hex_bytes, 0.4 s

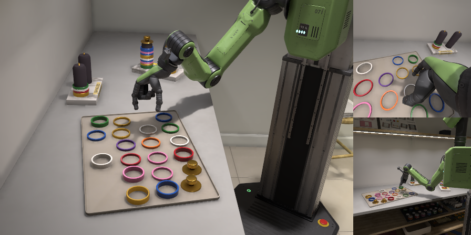R -69 550 1099, 1 92 -38, -87 20 46, 44, tips 15 6 125, 15 87 126, 6 43 74, -10 40 66. Base. Camera 1450, 2 47 88, 100 -5 0

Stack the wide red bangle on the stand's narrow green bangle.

8D84379519CD773531894800800800800800800800800800800800800800800800
